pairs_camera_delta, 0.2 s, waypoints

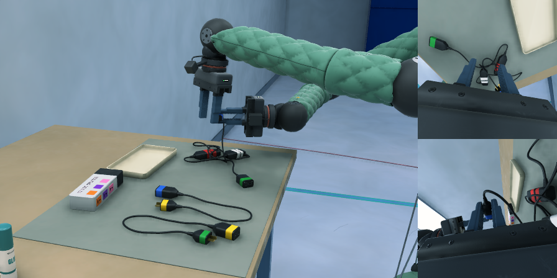R 33 -65 1362, -100 0 -7, -2 96 28, 17. L -1 -60 1262, -11 95 28, -55 -29 78, 45. Camera 458, 2 -96 -29

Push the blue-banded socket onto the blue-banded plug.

R: position x=-11 y=+8 z=-24 rotation rx=+0.6 ry=-14.8 rz=-4.8 grip=-17 | L: position x=-16 y=+24 z=-44 rotation rx=-1.3 ry=+11.6 rz=+6.5
